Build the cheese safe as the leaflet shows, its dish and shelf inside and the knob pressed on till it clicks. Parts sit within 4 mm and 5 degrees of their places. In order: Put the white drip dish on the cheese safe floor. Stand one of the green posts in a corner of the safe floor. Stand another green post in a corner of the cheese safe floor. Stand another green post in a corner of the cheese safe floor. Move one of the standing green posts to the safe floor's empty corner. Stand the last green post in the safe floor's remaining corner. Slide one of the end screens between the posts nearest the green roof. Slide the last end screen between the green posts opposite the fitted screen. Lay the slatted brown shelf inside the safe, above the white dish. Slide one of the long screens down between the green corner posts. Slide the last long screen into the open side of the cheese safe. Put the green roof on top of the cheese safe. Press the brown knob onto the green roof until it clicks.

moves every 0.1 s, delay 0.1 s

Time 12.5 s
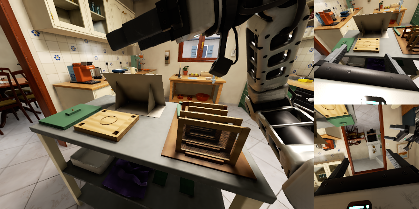C523 R485495308407529521480506402110e578532320 L421517288513530594592533477110e373555212 E476524

hold
R500498500 L500498500
R500494500e500494500 L500494500e500494500
R500489500e501488500 L500489500e500488499
R500483500e500483500 L500483500e500483500
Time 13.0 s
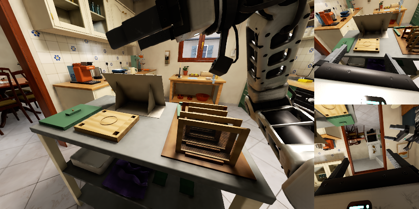C523 R485494308407529521480506402110e578533320 L421517288513530594592533477110e373555212 E476524

R500478500e498479501 L500478500e500479502
R500474500e497475501 L500473500e499474503
R500476500e499477500 L500476500e500476501
R500478500e500478500 L500478500e500478500
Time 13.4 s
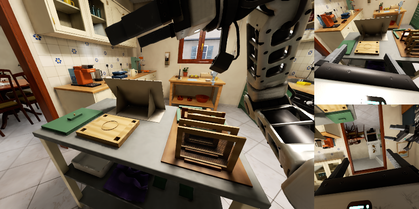C523 R485493308407529521480506402110e578532320 L421515288513530594592533477110e372554213 E476524

R500479500e501479500 L500479500e500479500
R500479500e500479500 L500479500e500479500
R500479500e500479500 L500480500e500479500
R500480500e500480500 L500481500e500480500
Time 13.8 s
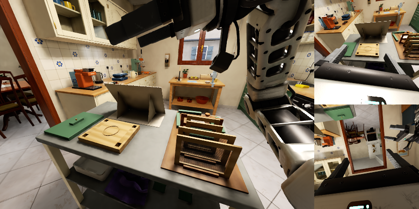C523 R485493308407529521480506402110e577532320 L421515288513530594592533477110e372554213 E476524

R500482500e500482500 L500482500e500482500
R500483500e500483500 L500482500e500482500
R500484500e501484500 L500484500e500484500
R500484500e500484500 L500484500e500484500
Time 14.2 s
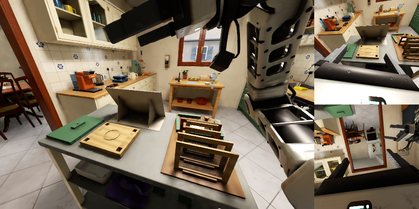C523 R485492308407529521480506402110e577531320 L421515288513530594592533477110e372554213 E476524

R500484500e500484500 L500484500e500484500
R500485500e501485500 L500485500e501485500
R500482500e500482500 L500482500e500482500
R500482500e500482500 L501481500e500481500
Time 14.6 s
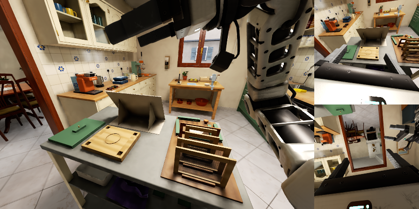C523 R485493308407529521480506402110e578532320 L421515288513530594592533477110e372554213 E476524

R500481500e500481500 L500481500e500481500
R500482500e501481500 L500482500e500482500
R500484500e502483500 L500484500e501484498
R500489500e503487499 L500489500e501488496
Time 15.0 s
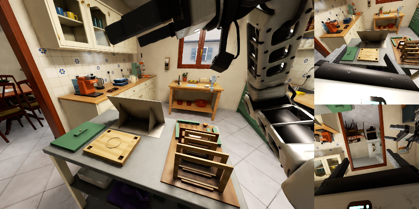C523 R485493308407529521480506402110e578532320 L421515288513530594592533477110e372554213 E476524

R500494500 L500494500e501494498
Le500498499
hold
hold
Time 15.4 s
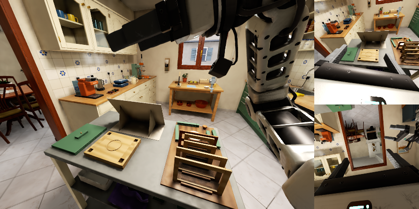C523 R485495308407529521479506402110e579532320 L421517288513530594592533477110e373555212 E476524

hold
hold
B500500507
B500500523
B500500541
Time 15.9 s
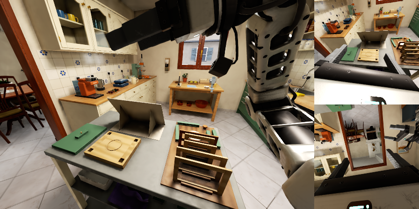C523 R485495308407529521480506402110e578532320 L421517288513530594592533477110e373555212 E476524

L499500499 B500500551
L499500499 B500500549
R500500500 B500500538
B500500519
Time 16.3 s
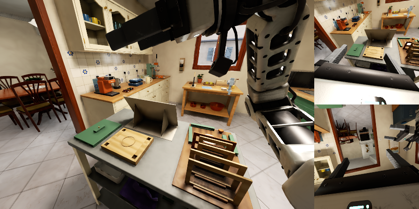C523 R485495308407529521480506402110e579532320 L421517288513530595592533477110e373555212 E476524

L501500501
hold
R501500500
hold
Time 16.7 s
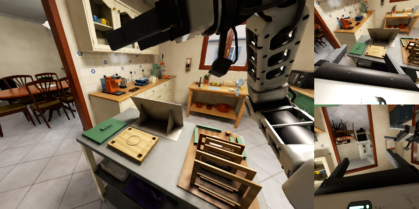C523 R485495308407529521480506402110e578532320 L421517288513530594592533477110e373555212 E476524

hold
hold
R505503505499502498500
R512508511497504496500
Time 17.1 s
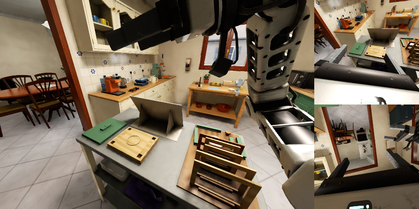C523 R485495308407530522479506402110e579532320 L421517288513530594592533477110e373555212 E476524

R522518519494507493500
R530527526492510491500
R534533529490511491500
R535536530490510491500
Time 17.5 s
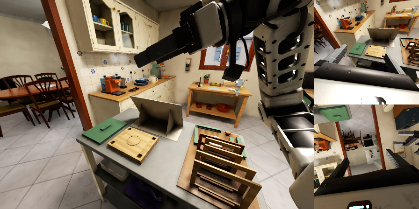C523 R496504317414542529468499405110e586535316 L421517288513530594592533477110e373555212 E476524

R535537530491509491500
R536536529492509492500
R536535528493508493500
R536535528494507493500
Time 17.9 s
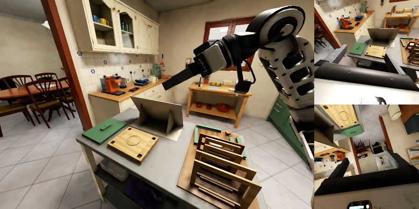C523 R511520330424555533455491411110e601540304 L421517288513530594592533477110e373555212 E476524

R536535529495506493500
R537534528496505494500
R537534528497504494500
R537534527497504494500
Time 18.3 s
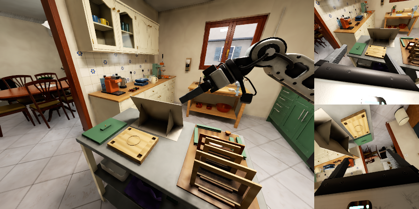C523 R527535342432565535447490416110e613537287 L421517288513530594592533477110e373555212 E476524

R537534527498504495500
R538534526498504495500e505491485
R539534525499504495500
R539534525499504495500
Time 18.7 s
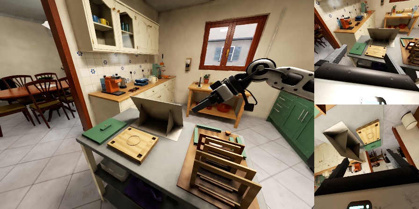C523 R544550353439571536442491419110e617530277 L421517288513530594592533477110e373555212 E476524

R539534524499504495500
R539534523499503495500
R540535522499503495500
R540535521499503495500
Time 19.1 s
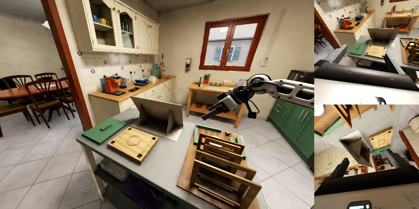C523 R561564363446575537437494422110e618529276 L421517288513530594592533477110e373555212 E476524

R540535519499504495500
R540536518499504495500
R540537517499503495500
R539537516499503495500
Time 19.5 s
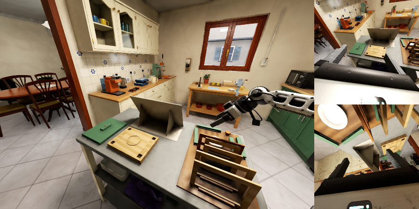C523 R579580371453579539433497426110e617531279 L421517288513530594592533477110e373555212 E476524

R537539516498504496500
R535541516498504496500
R531544515498504496500
R525546515499503496500
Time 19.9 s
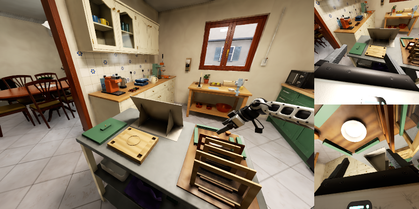C523 R595597378460583538430499429110e615538285 L421517288513530594592533477110e373555212 E476524

R514543513499502497500
R504538511
R499527508500501499500
R498516505
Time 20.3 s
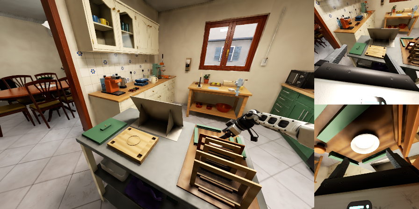C523 R600615383463585538428500431110e610548293 L421517288513530594592533477110e373555212 E476524

R498507502
hold
hold
hold
R499504501
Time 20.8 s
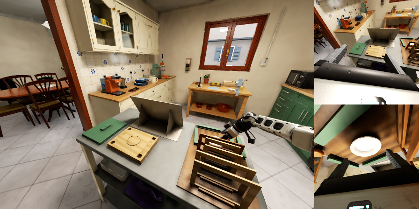C523 R599618384464585538428500431110e608551295 L421517288513530594592533477110e373555212 E476524

R498509503
R495517504
R494521506
R494521505
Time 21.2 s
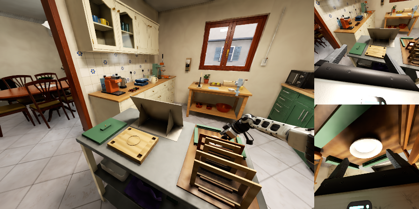C523 R598622385464585538428500431110e606553296 L421517288513530594592533477110e373555212 E476524

R496516504
R498509502
hold
R500500501
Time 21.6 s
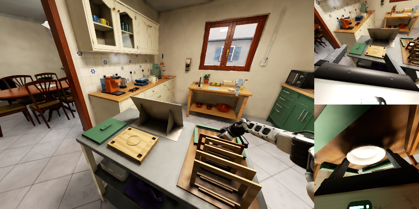C523 R596629387464585538428500431110e603558299 L421517288513530594592533477110e373555212 E476524

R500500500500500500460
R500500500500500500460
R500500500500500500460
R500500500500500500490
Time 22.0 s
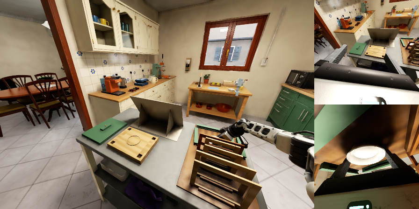C523 R596629387464585538428500431102e603558299 L421517288513530594592533477110e373555212 E476524

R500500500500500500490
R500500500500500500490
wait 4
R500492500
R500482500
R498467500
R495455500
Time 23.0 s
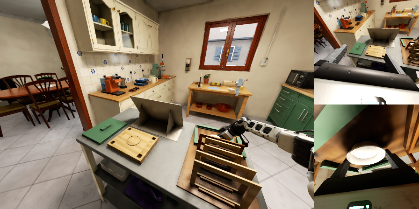C523 R596626387464585538428500431102e604556298 L421517288513530594592533477110e373555212 E476524

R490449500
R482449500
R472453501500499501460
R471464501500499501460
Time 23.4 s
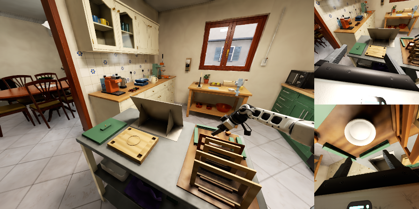C523 R592605387464585538428500431092e608547295 L421517288513530594592533477110e373555212 E476524

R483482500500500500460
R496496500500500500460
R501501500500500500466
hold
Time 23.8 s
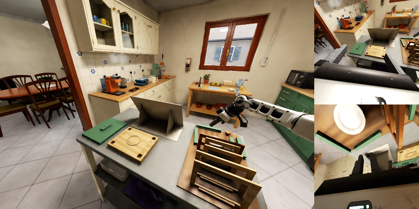C523 R584595387464585538428500431012e609545294 L421517288513530594592533477110e373555212 E476524

hold
R503504499
R508509498500500500540
R515518496500500500540
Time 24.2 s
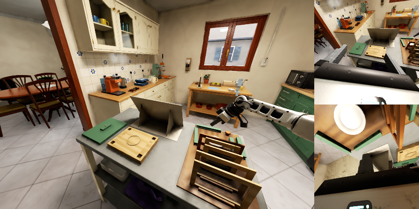C523 R585596387464585538428500431000e609545294 L421517288513530594592533477110e373555212 E476524

R520526494500500500540
R525532494500500500540
R526533494500500500540
R520530496500501500540
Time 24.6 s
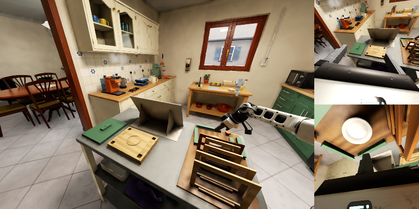C523 R593606385464585538428500431006e610546293 L421517288513530594592533477110e373555212 E476524

R512524498500501500540
R505517500500500500540
R500511501500500500534
R499505501
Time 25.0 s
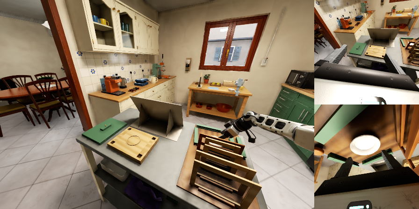C523 R599617384463585538427500431086e608550294 L421517288513530594592533477110e373555212 E476524

hold
R500500500
hold
R499501501
R499504502
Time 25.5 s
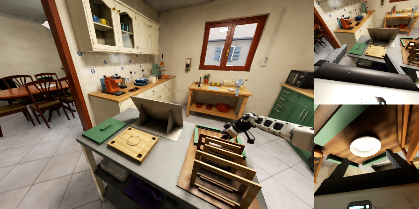C523 R599618384464585539427500431109e608551295 L421517288513530594592533477110e373555212 E476524

R498509503
R496517504
R494522505
R495520505
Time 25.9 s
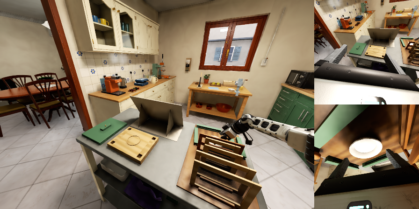C523 R598622385463585539427500431109e606553296 L421517288513530594592533477110e373555212 E476524

R497515505
R498508503
R499503501
hold
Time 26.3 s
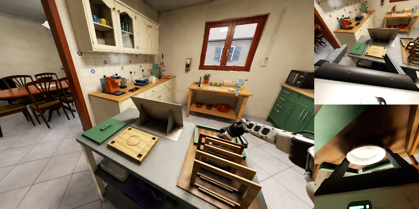C523 R596629387463585538427500431109e602558299 L421517288513530594592533477110e373555212 E476524

R500500500500500500460
R500500500500500500460
R500500500500500500490
R500500500500500500490
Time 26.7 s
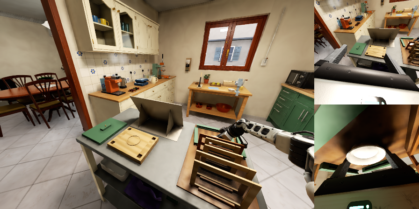C523 R596629387463585538427500431102e602558299 L421517288513530594592533477110e373555212 E476524

R500500500500500500490
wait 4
R500493500
R500483500
R499468500
R497457499
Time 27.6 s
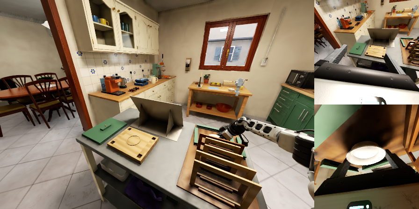C523 R596624387464585538427500431102e604556298 L421517288513530594592533477110e373555212 E476524

R493450498500499500500
R488448497
R480450495500498500500
R473454494500498500500
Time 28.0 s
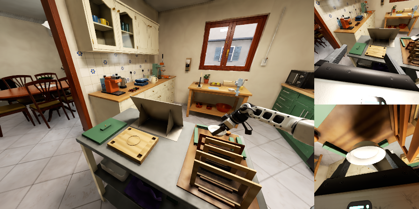C523 R592603386464585538428500431102e609547294 L421517288513530594592533477110e373555212 E476524

R465461493500497500500
R458468491499496500500
R452478490499495499500
R448487490499494499500
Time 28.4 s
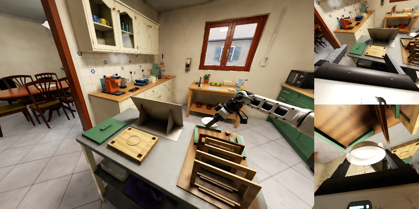C523 R576587383463586536432500427102e611543292 L421517288513530594592533477110e373555212 E476524

R446496491499494499500
R447502492499495499500
R447508493499495499500
R447512494499495499500e483509519
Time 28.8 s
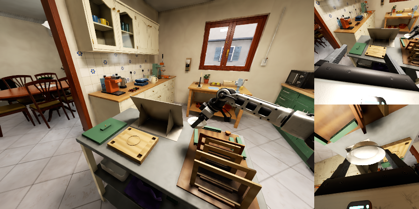C523 R553586379462587531438501422102e607546297 L421517288513530594592533477110e373555212 E476524

R448516496500495500500
R449518499500496500500
R450522501500497501500
R451523503500498501500
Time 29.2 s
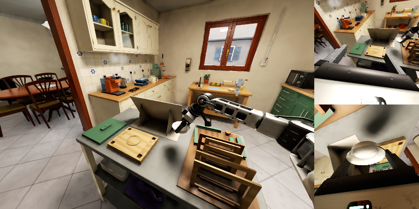C523 R530594378460587528443501418102e599551306 L421517288513530594592533477110e373555212 E476524

R452524504500498501500
R452524506501498501500
R452525507501498501500
R453524507
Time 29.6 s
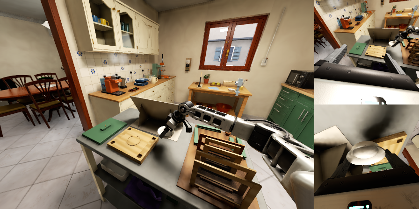C523 R509604381458587527446500416102e585558314 L421517288513530594592533477110e373555212 E476524

R452522508501499501500
R451520509
R450518509501499501500
R449514509
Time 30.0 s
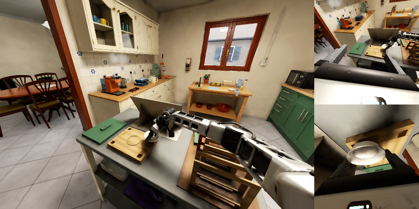C523 R488614385457586527447500415102e567564320 L421517288513530594592533477110e373555212 E476524

R448509508501499501500
R449504508501498502500
R456501507501497501500
R465500506501497501500
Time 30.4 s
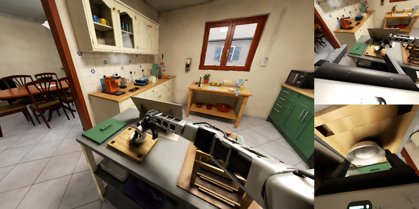C523 R466618388455585526449500414102e544566322 L421517288513530594592533477110e373555212 E476524

R481504503500498501500
R494508501
R501506501
hold
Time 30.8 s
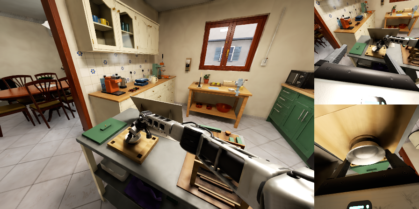C523 R459621389453585525451499413102e531564321 L421517288513530594592533477110e373555212 E476524

hold
hold
R500503500
R500505500
R499506500
